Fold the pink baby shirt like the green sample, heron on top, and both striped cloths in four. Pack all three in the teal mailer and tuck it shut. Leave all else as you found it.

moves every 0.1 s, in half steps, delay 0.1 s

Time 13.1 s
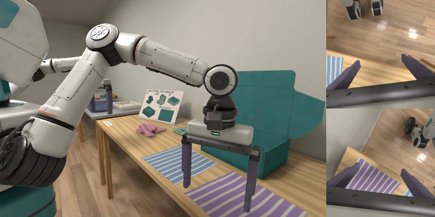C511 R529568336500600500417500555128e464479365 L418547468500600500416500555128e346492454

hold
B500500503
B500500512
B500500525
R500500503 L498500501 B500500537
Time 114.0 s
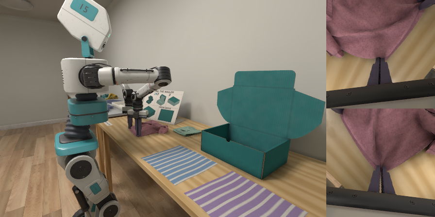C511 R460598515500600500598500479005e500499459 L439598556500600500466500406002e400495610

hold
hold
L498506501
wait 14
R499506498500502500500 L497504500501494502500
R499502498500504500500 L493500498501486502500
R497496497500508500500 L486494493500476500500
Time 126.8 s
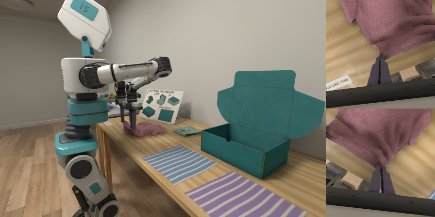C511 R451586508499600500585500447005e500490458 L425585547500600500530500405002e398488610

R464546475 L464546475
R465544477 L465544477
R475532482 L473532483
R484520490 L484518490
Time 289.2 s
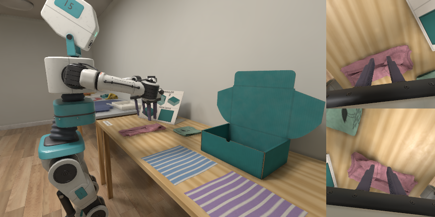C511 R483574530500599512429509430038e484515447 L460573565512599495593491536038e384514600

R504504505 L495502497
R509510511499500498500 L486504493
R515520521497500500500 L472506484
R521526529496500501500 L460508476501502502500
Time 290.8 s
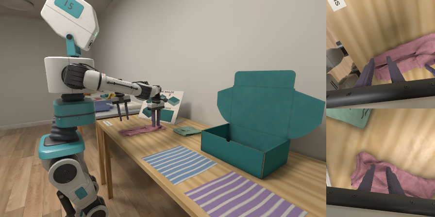C511 R487592547498600501429500429034e472519473 L430579545513599496594489533038e372520604

R480518529 L489504486
R487510519499500498500 L495502491
R495504509
L499500498
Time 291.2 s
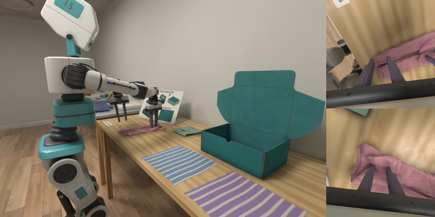C511 R484594552500600500429500429034e468519479 L428580543513599496594489533038e373521603

hold
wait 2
R500502500
R498506501
R500510503
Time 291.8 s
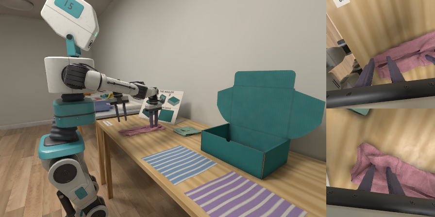C511 R484595552500600500429500429034e468519479 L428580543513599496594489533038e372521603

R498510504
R497510503
R498512501
R498512501
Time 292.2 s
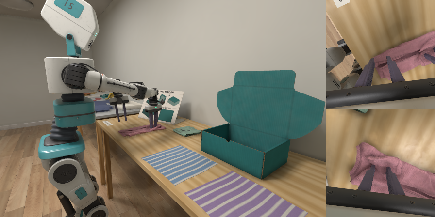C511 R484597552500600500429500429034e467520480 L428580543513599496594489533038e372521603

R498512501
hold
R500500500
hold
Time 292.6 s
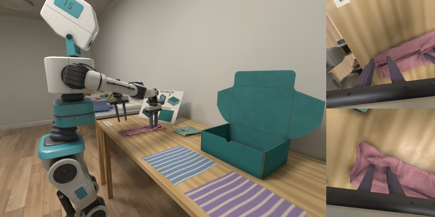C511 R484597552500600499429500429034e466520480 L428580543513599496594489533038e372521603

R500504500
hold
hold
hold
R499494498
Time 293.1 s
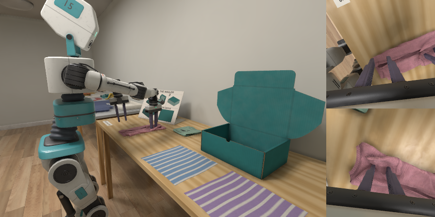C511 R484596552500600500429500429034e467520480 L428580543513599496594489533038e372521603

R499482498500500500505
R499468496
R498456491503502500500
R496456483506502501500
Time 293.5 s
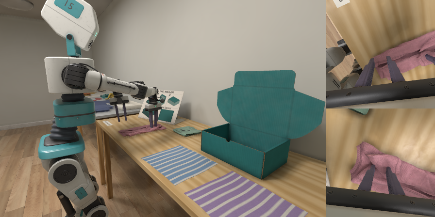C511 R484591552500600500429500429034e470517477 L428580543513599496594489533038e372521603

R494462474507502502500
R491468461508502501500
R488472453511502501505
R490482459510500502500
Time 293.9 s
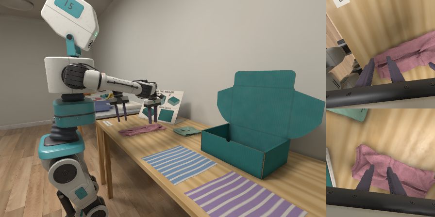C511 R482583545501600507428505431044e479517463 L428580543513599496594489533038e372521603

R493492472504500502500
R496498485501500502500
hold
hold
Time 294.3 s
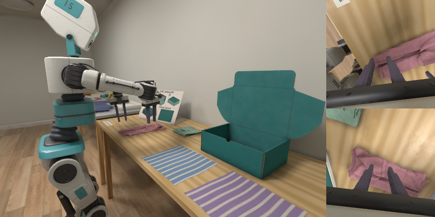C511 R481581539500599511428507431044e481518457 L428580543513599496594489533038e372521603

hold
L501500502
L505500503 B498500500
L509500505 B495500500
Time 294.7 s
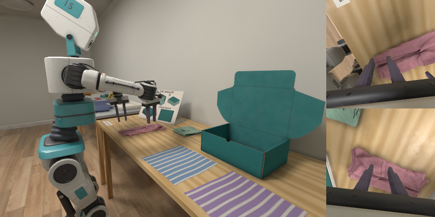C511 R481581539500599510428507431044e480518457 L428580543513599496594489533038e372521603

L511500507 B492500500
L516500510 B490500500
L520500512 B489500500
L521500514 B488500500
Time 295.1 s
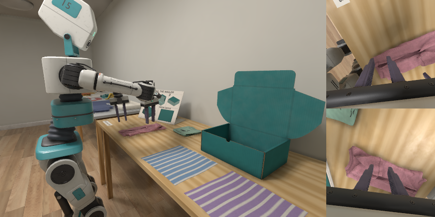C511 R477581538500599510428507431044e477518455 L428580543512599496594490533038e370521601

L524498517 B486500500
L525498518 B485500500
L524500517 B485500499
L525500515 B486500499
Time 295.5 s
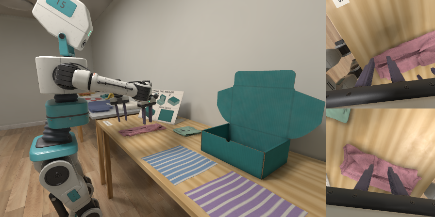C511 R472581534500599510428507431044e472518452 L428580543512599496594490533038e366520597

L525500515 B486500500
L523500515 B487500500
L519500513 B488500500
L517500512 B489500500
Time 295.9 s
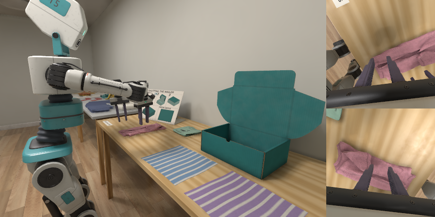C511 R467581531500599510428507431044e467518448 L429580543512599496594490533038e363520593

L515500509 B491500500
L511500507 B494500500
L507500505 B497500500
L504500502
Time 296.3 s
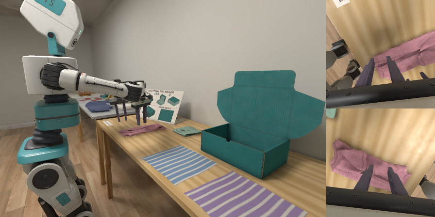C511 R464581529500599511428507431044e464518447 L428580543512599496594490533038e361519592

hold
hold
hold
R487502490 L499504496499498498500
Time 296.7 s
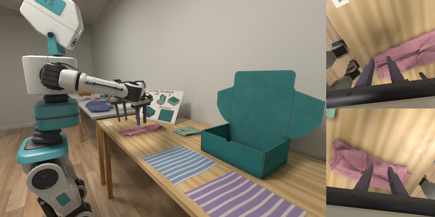C511 R464581529500599510428507431044e464518447 L429580543513599496594489533038e361519591

R469504478503502500500 L496506493
R452508467506502501500 L496510488497496497500
R439510460507502499500 L495514484496494498500
R433512456507502499500 L492516484496492498500
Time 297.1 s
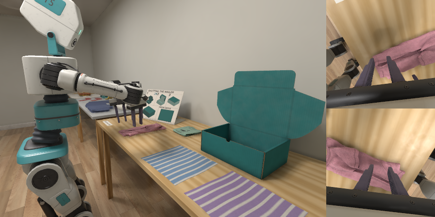C511 R454583522501599514427510433044e466521439 L428582540514599494592489536038e360521591

R436510457507502502503 L495514484496492495500
R448508465505502503500 L494512487496494495500
R464506475 L496508493
R480504488501502502500 L499506496
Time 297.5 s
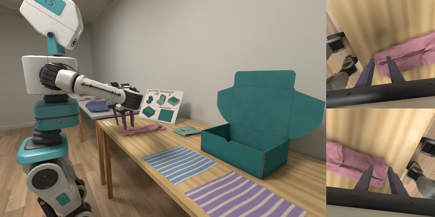C511 R443584515500598519426513434044e466524431 L426584538517598493590487541038e358523591

R495502497500502500503 L500502497
R500500500500500500503 L500500500500498500500
R500500500500498500503
R500500500
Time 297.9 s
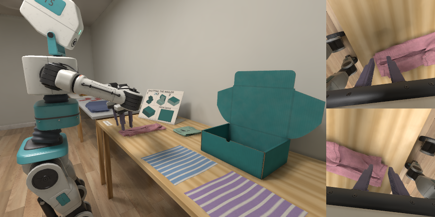C511 R442585515500598519426513434047e466525431 L427585537517598493590487541038e358524591

hold
hold
hold
R498510501498502501500 L499510498
R497520503 L499520496
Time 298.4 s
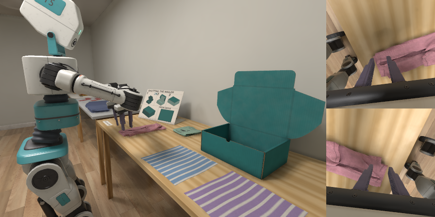C511 R442585515500598519425512435047e466525431 L426585537517598493590487541038e358524591

R495528504500502500500 L498528494
R495532504500502500504 L496532495498498501503
R494530502 L496530495
R494524502 L499524496
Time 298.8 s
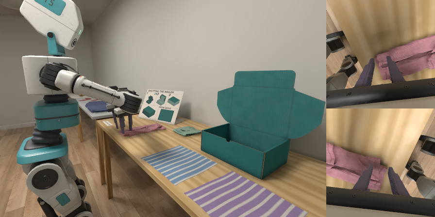C511 R441592515500598518425512435047e464528432 L426592536517598492590488542038e357527590

R498512501 L500514497
R500504500
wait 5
R500502500 L500502500
R500506500 L500506500
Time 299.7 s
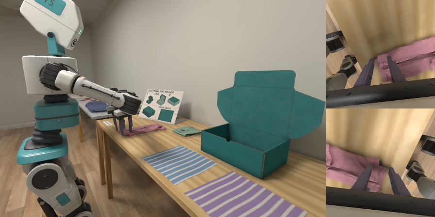C511 R440594516500598518425512435051e464529432 L426594536517598492590488542041e357528590

R500510500 L498510501
R500512500 L499512498
R500512500 L499512498
R500510500 L500510500500498497500
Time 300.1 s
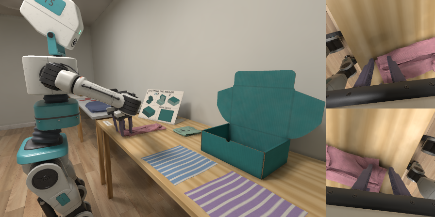C511 R440596515500598518425512436051e464530432 L426596536517598492590488542041e357529589

R500510503 L500510500
R500510503502502499500 L498510501500500500500
R500500500500500500500 L500500500500500500500
hold
